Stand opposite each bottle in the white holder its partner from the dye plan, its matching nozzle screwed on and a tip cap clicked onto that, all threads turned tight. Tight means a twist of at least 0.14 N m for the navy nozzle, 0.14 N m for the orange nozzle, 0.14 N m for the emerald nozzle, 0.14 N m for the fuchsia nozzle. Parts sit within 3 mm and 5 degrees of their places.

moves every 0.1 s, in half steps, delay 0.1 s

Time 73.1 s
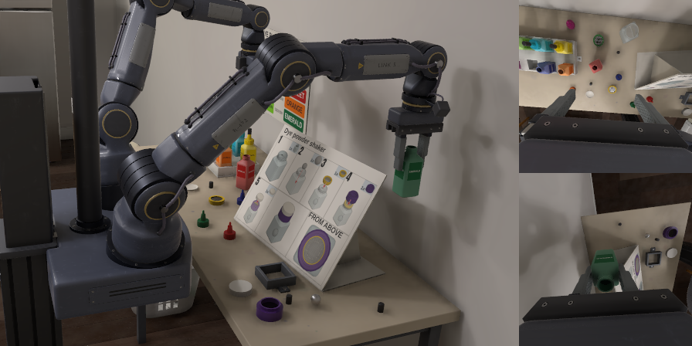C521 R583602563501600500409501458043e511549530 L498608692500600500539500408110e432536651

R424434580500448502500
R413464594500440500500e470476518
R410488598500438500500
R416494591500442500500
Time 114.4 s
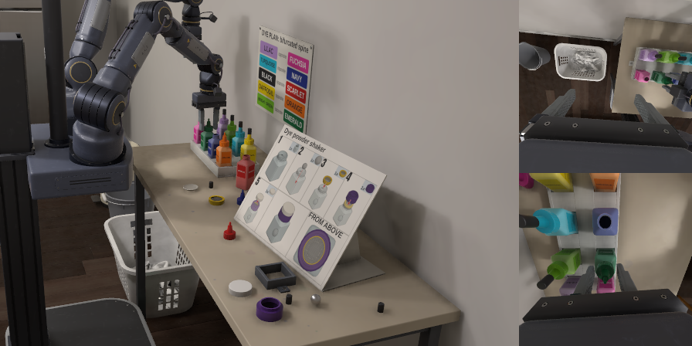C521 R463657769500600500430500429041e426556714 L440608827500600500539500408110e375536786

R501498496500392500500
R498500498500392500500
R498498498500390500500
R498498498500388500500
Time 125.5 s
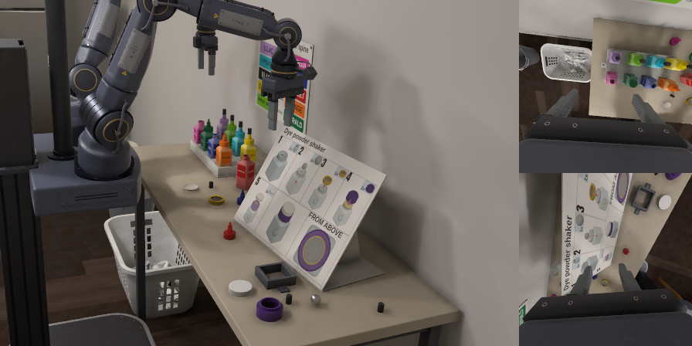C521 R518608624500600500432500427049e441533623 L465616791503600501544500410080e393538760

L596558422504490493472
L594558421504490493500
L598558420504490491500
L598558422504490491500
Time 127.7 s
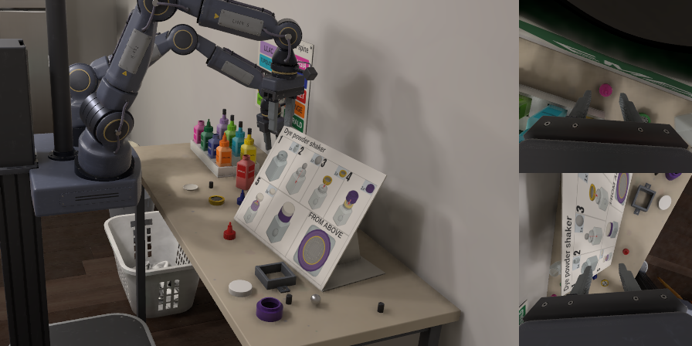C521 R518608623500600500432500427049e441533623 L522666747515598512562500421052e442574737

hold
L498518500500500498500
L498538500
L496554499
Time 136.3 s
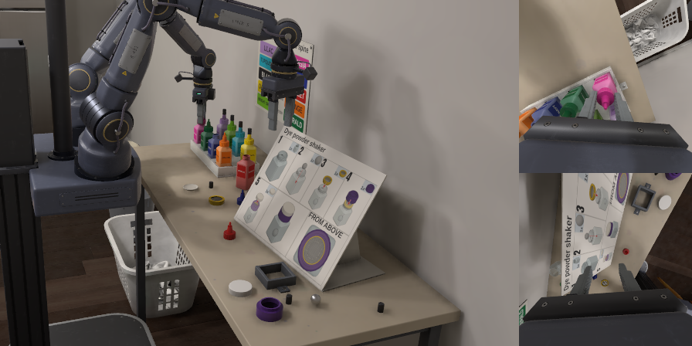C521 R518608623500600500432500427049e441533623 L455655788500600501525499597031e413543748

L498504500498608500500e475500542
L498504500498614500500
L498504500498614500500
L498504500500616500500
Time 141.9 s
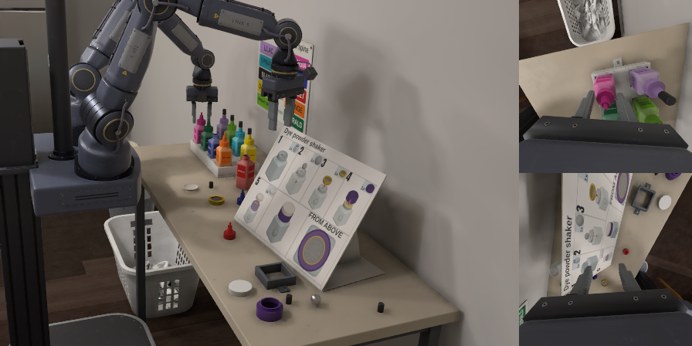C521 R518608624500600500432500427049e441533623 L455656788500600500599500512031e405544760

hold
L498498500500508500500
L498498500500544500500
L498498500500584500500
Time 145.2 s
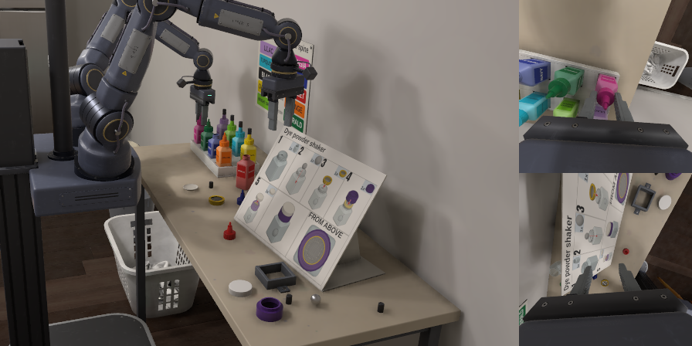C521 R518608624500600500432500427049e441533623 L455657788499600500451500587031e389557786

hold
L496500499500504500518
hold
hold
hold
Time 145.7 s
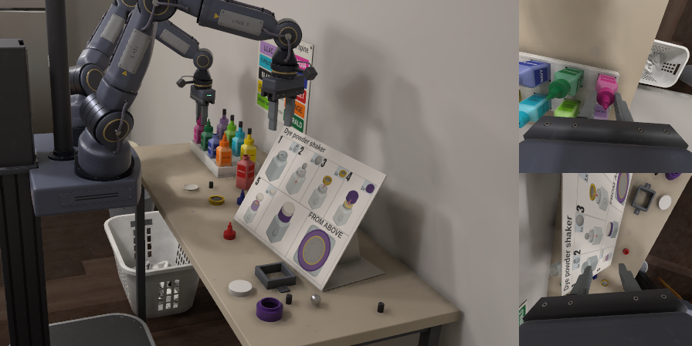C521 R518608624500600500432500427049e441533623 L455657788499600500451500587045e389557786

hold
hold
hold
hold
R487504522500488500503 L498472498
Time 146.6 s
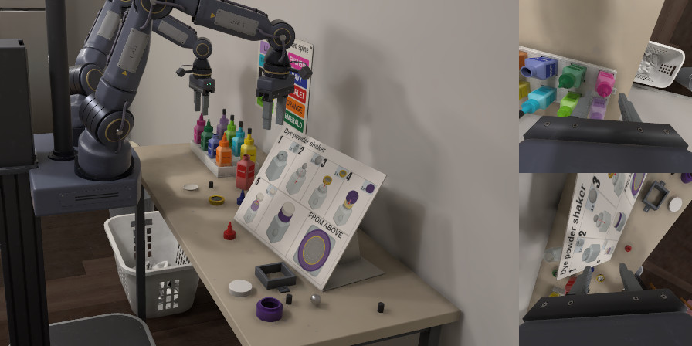C521 R512612638500600500453500412052e437532624 L454642789500600500440500580049e383550781

R453550600500446500500 L481434525500412500500
R457570589502452500500 L478450528500404502500
R463584580502458500500 L480452528500402502500
R465598572502462500500 L478452528500398500500
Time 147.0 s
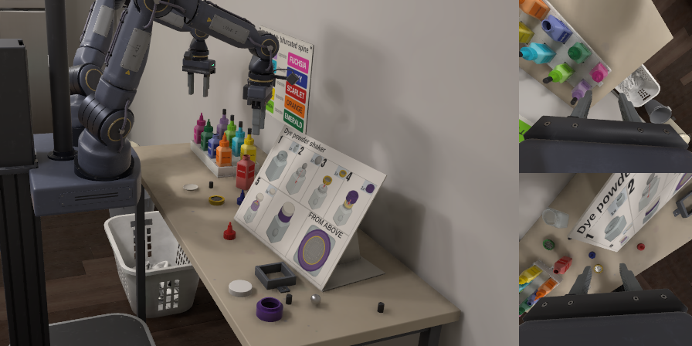C521 R502628659500600500490500400052e439532629 L450629795500600500402500517049e379544775

R469600563500466500500 L478454526502400500500
R471608553500470500500 L478452528502400500500
R477610544502474498500 L478452528500402500500
R484610529502482500500 L478452528500400500500
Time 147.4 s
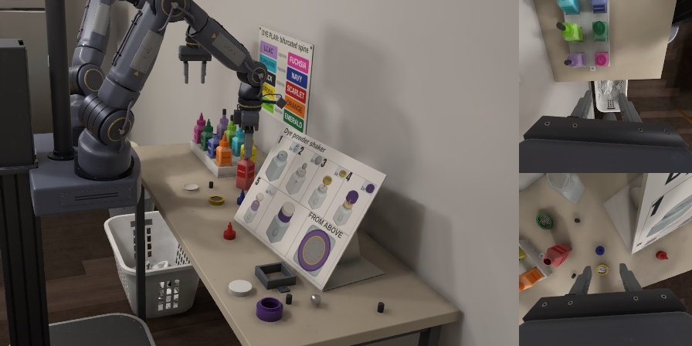C521 R497648669500600500509500400052e448537639 L446620801500600500410500456049e377540770

R490602516 L478452526500400502500
R497582504500498500500 L481454525500406502500
R498558500 L481460523500416500500
R498530498 L484468517500434500500
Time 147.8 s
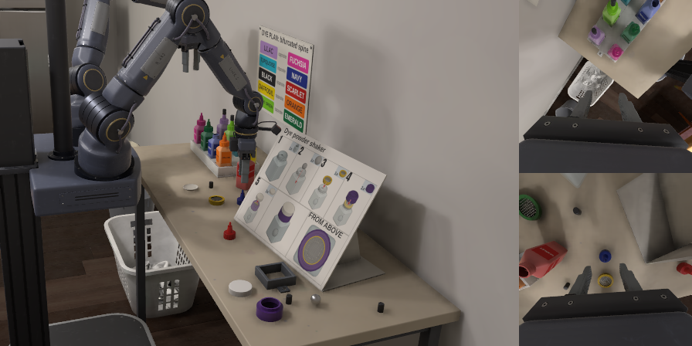C521 R496666672499600499513500401052e457544647 L442611806500600500457500410049e375538768

L487476512502452500500
L493486505502474502500
L496494499500490500500
hold
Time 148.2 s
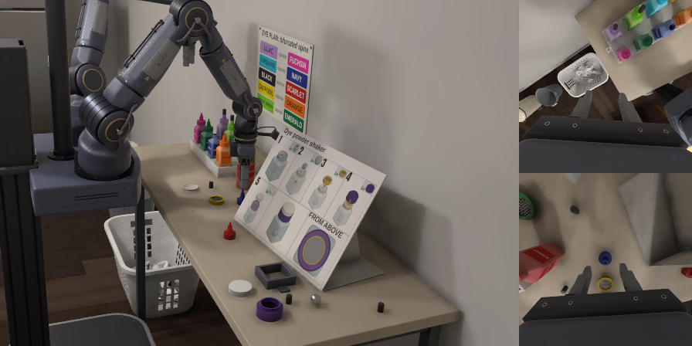C521 R496667671500600500513500401052e458545647 L441608808500600500479500402049e375538767

hold
hold
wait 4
R498518500
R498538500500498498500
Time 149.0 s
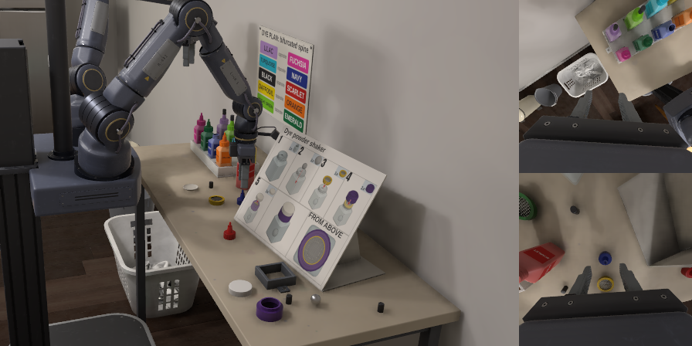C521 R496667672500600500513500401052e458545648 L441608808500600500479500402049e375538767

R498552500
R498556500
R500548498
R498536498
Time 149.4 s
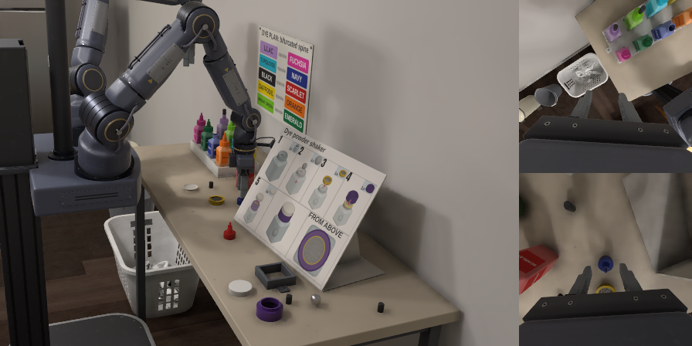C521 R496678672500600500514500401052e464552652 L441608808500600500479500402049e375538767

R498520498
hold
hold
R498498500500500500460
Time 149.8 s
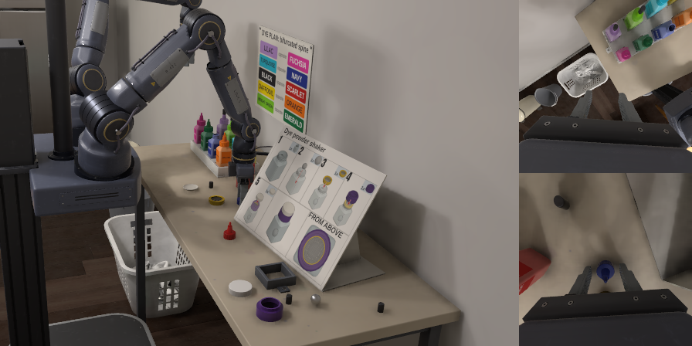C521 R496682672500600500514500401052e465554653 L441608808500600500479500402049e375538767

R498498500500500500460
R498498498500500500460
hold
R498500498502500500464 L499498496
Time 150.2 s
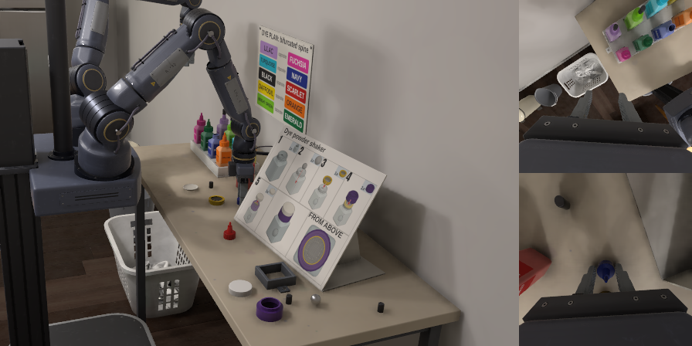C521 R496682672500600500514500401031e465554653 L441608808500600500479500402049e375538767

hold
hold
hold
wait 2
R500470500500500500500
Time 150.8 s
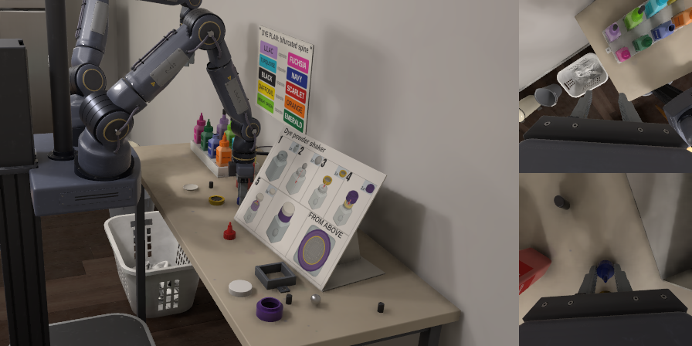C521 R496682672500600500514500401030e465554652 L441608808500600500479500402049e375538767

R500438500
R500402498
R498382500500498500500
R493374515500480500500
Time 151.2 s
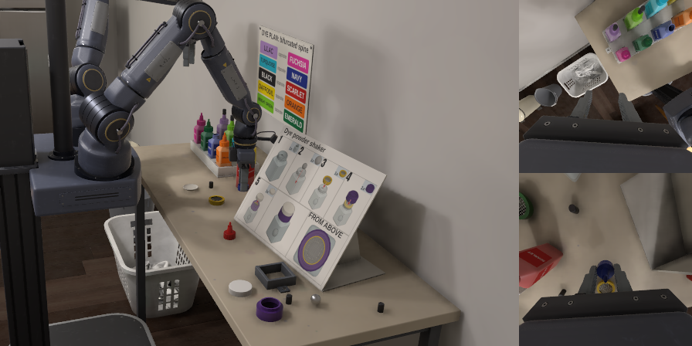C521 R496664672500600501515501401030e456543646 L441608808500600500479500402049e375538767

R487384534500458500500
R480416559498428500500
R474454576498406502500
R471478588500394502500
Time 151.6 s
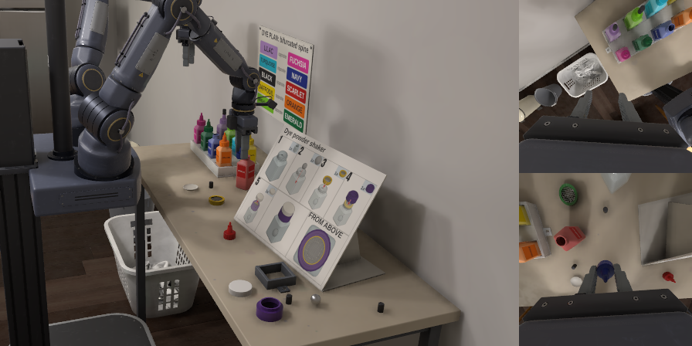C521 R493646683500600500558500418030e449538642 L441608808500600500479500402049e375538767

R471482588502396500500
R469482590502394500500
R470482588500394500500
R470482586500394500500
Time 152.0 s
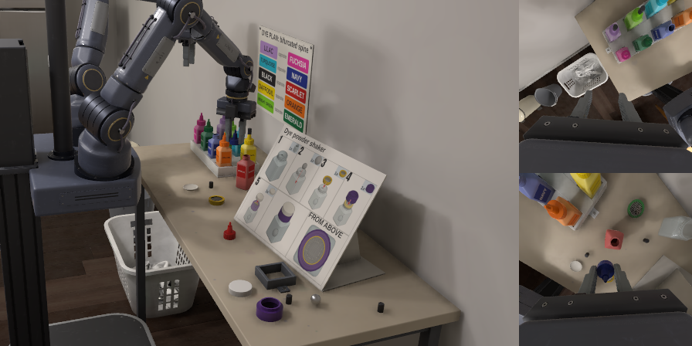C521 R487643702500600500598500481030e452540647 L441608808500600500479500402049e375538767

R470482586502394500500
R470482586502396500500
R470482584502396500500e515526546 L498498498
R472484584502396500500
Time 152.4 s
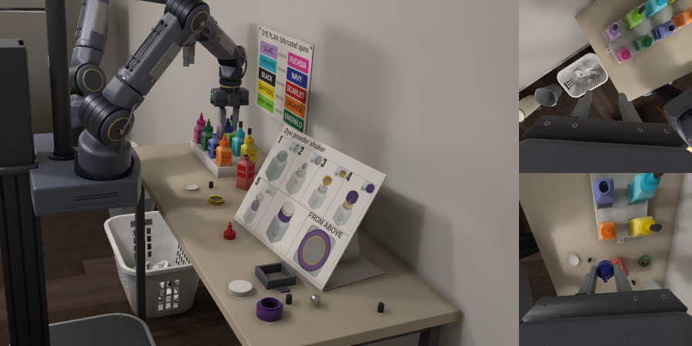C521 R481639720499600500584501554030e455545655 L441608808500600500479500402049e375538767

R472488586502394500500
R470496586500394500500
R470500586500394500500
R471502580502400500500
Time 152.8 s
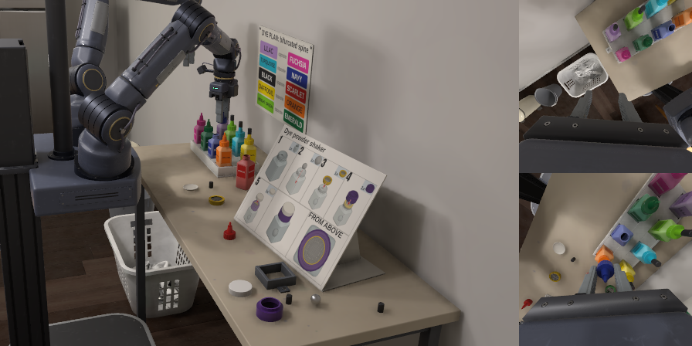C521 R474638741499600499515501599030e458554666 L441608808500600500479500402049e375538767

R474506574502408500500
R484520550502436498500
R491532525502466498500
R494526507502486500500
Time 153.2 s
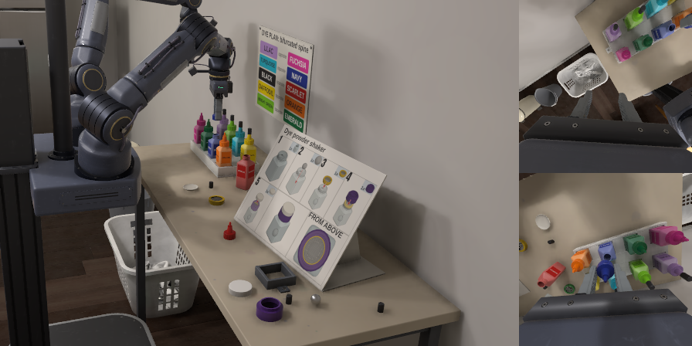C521 R471642750500600499477500597030e459562675 L441608808500600500479500402049e375538767

hold
hold
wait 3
R501498494
hold
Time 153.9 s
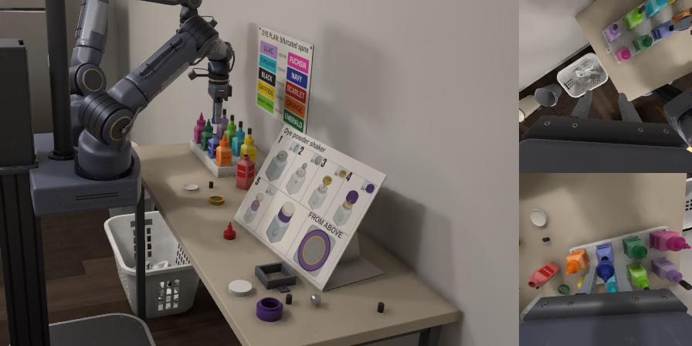C521 R471643750499600500475500597030e460562676 L441608808500600500479500402049e375538767

hold
R498498498
hold
R498500498
R498514498
R498530498
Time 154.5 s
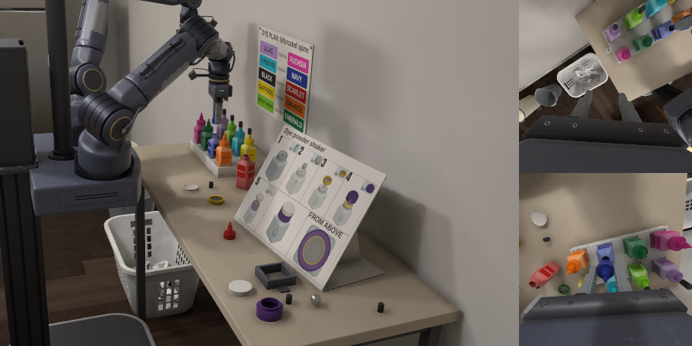C521 R471644750499600500475500597030e460563676 L441608808500600500479500402049e375538767

R498536498500500498500
R498530498
R498524498
R498520498
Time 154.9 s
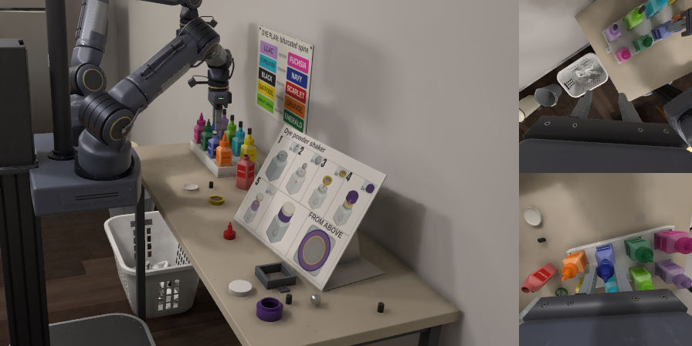C521 R471651750500600500475500597030e461565677 L441608808500600500479500402049e375538767

R498518498
R498514498
R499508496
hold
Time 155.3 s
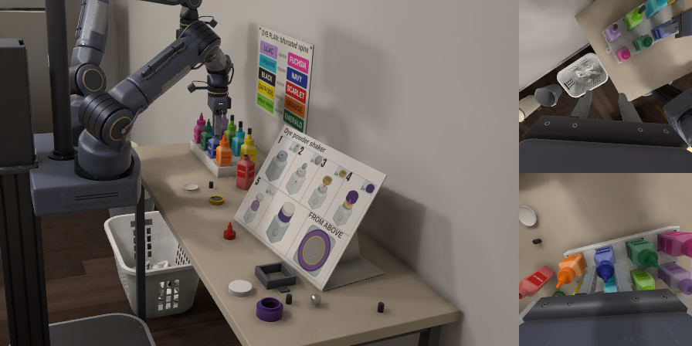C521 R471654750500600500475500597030e461566678 L441608808500600500479500402049e375538767

hold
hold
R500504498
R500510498500508500500
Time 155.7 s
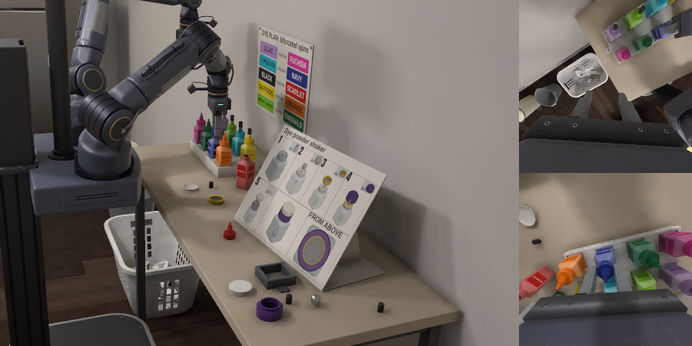C521 R471655750500600500475500597030e461566678 L441608808500600500479500402049e375538767

R498510498500544500500
R498504498500584500500
R498504498500606500500
R498504498500614500500
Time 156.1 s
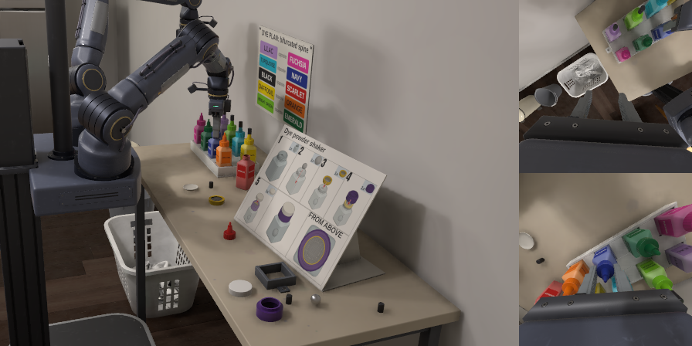C521 R471656750500600500533500594030e459565679 L441608808500600500479500402049e375538767

R498504498500614500500
R498504498500616500500
R496504497500614500500
R496504497500614500500
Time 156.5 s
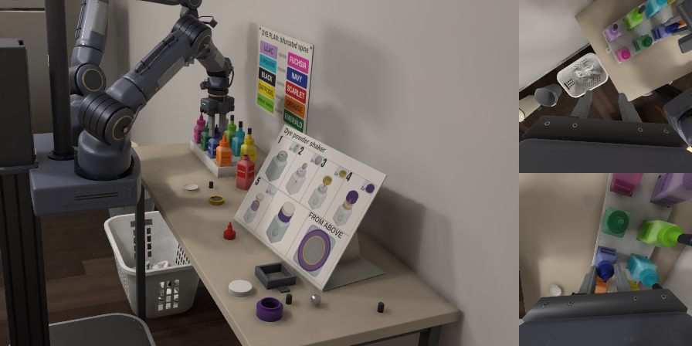C521 R471656750500600500591500541030e453562682 L441608808500600500479500402049e375538767

R496504497500614500500
R498504498500616500500
R498504498500614500500
R498504498500612500500
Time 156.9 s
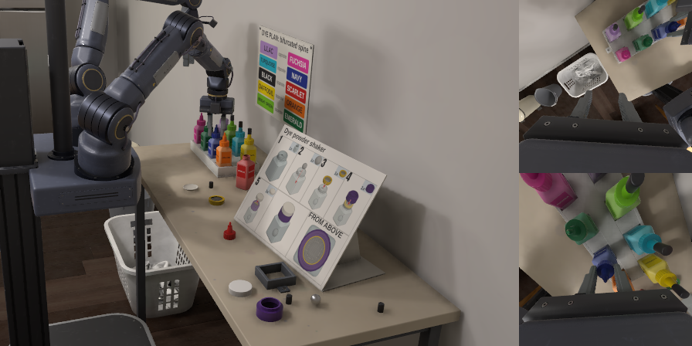C521 R471656750500600500593500463030e448560685 L441608808500600500479500402049e375538767

R498504498500616500500
R498504498500614500500
R498504498500612500500
R498504498500614500500
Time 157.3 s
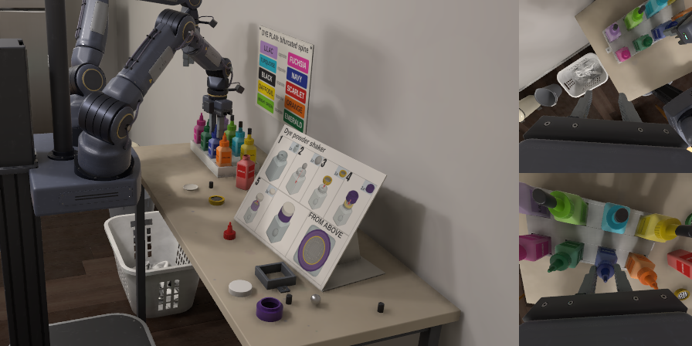C521 R471656750500600500546500411030e441559688 L441608808500600500479500402049e375538767

R498504498500614500500
R498504498500616500500
R498504498500612500500
R498504498500612498500
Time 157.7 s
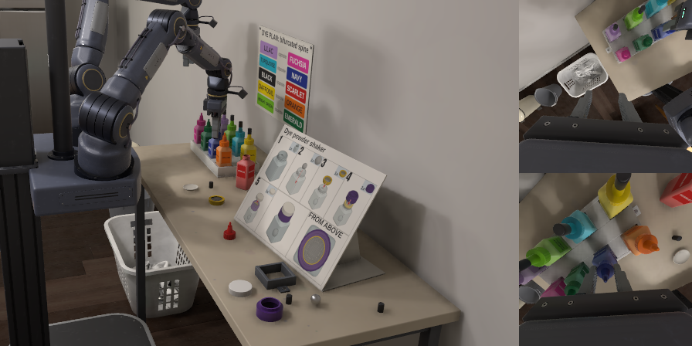C521 R471656750500600500469500405030e435559692 L441608808500600500479500402049e375538767

R499504496500614498500
R499504496500614500500
R499504496500616500500
R498504498500614498500
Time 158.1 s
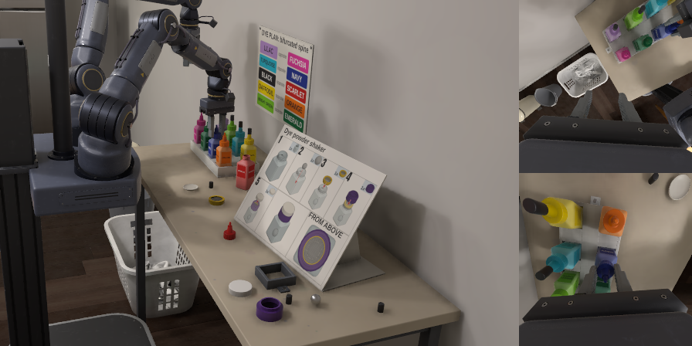C521 R471656750500600500409500458030e429560695 L441608808500600500479500402049e375538767

R498504498500614500500
R499504496500608500511
R499502496500570500500
R499502496500528500500
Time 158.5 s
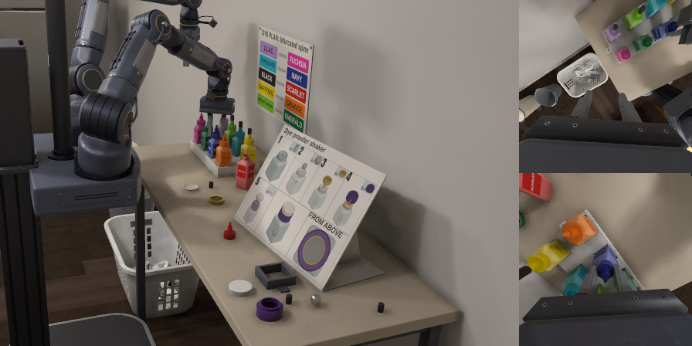C521 R471656750500600500403500526030e424562698 L441608808500600500479500402049e375538767

hold
hold
R498500498
R498498498500492498500
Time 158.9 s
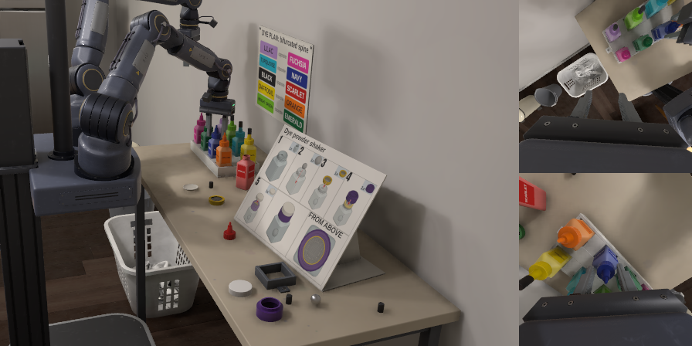C521 R471657750500600500404500527041e424562698 L441608808500600500479500402049e375538767

R498498498500456498500
R498496498500416500500
R499496496500394500500
R498496498500388500500
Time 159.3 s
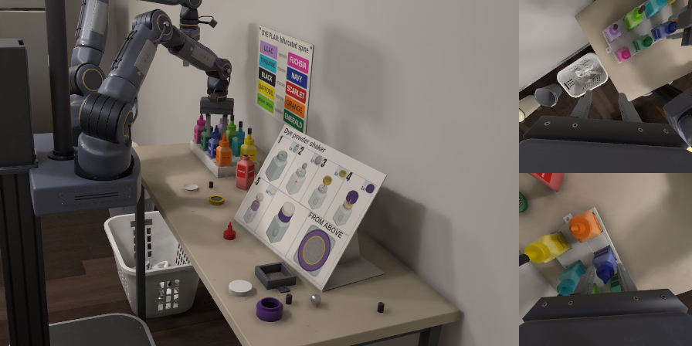C521 R471656750500600500405500468041e427561696 L441608808500600500479500402049e375538767

R498498498500388500500
R498498498500390500500
R498500498500388500500
R498498498500392500500
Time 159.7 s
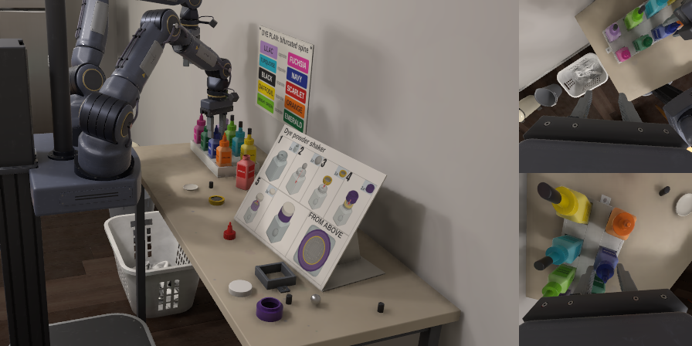C521 R471657750500600500456500410041e433559692 L441608808500600500479500402049e375538767

R500498498500388500500
R498498498500390502500
R498498498500392502500
R498498498500390500500
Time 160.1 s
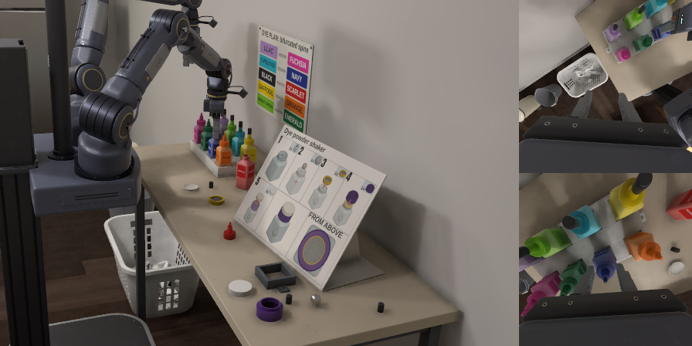C521 R471656750500600500524500403041e440559689 L441608808500600500479500402049e375538767

R499500496500390500500
R499500496500390500500e525506489
R498498498500390500500
R498498498500392500500
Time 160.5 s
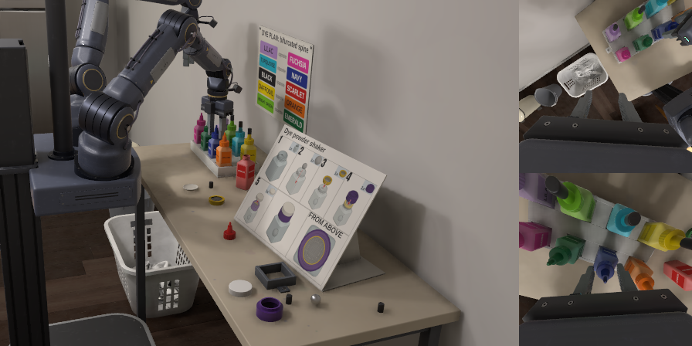C521 R471656750500600500585500448041e445560686 L441608808500600500479500402049e375538767

R498498498500388500500
R498500498500390500500
R498498498500390500500
R499500496500390500500
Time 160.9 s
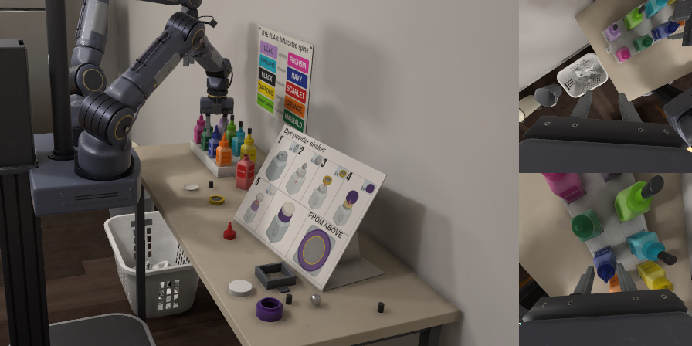C521 R471656750500600500597500524041e451561683 L441608808500600500479500402049e375538767

R499498496500388502500
R498500498500388502500
R500498498500390500500
R498498498500398500460
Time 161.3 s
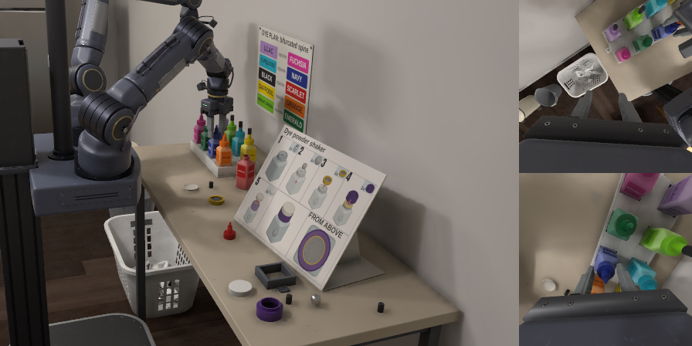C521 R471657750500600499551501586041e457564680 L441608808500600500479500402049e375538767

R498498498502434500500
R498498498502474500500
hold
R498498498
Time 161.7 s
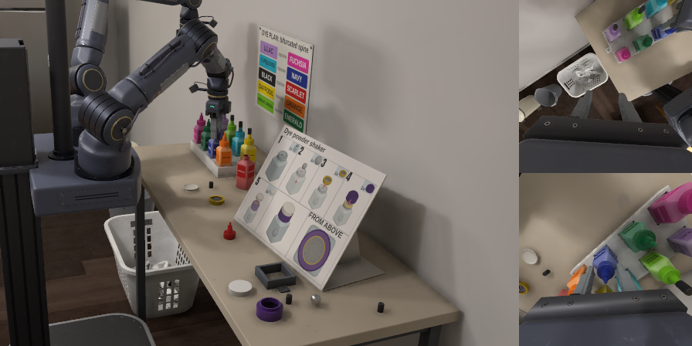C521 R471656750500600500524500597031e459565679 L441608808500600500479500402049e375538767

R498500498500500500500
R498500498500506500500
R498500498500544500500
R498500498500584500500
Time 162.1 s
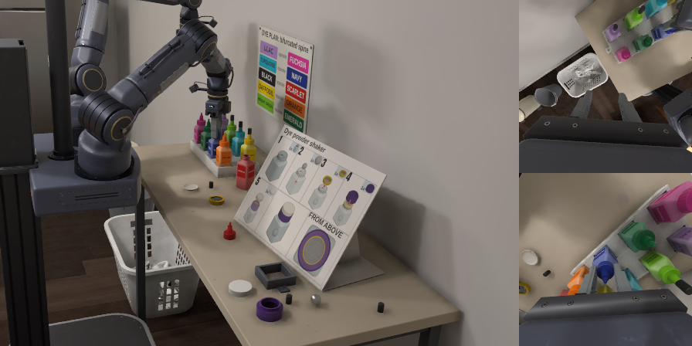C521 R471656750500600500534500594031e458565680 L441608808500600500479500402049e375538767

R498500498500606500500
R498500498500610500500
R498500498500612500500
R499500496500612500500
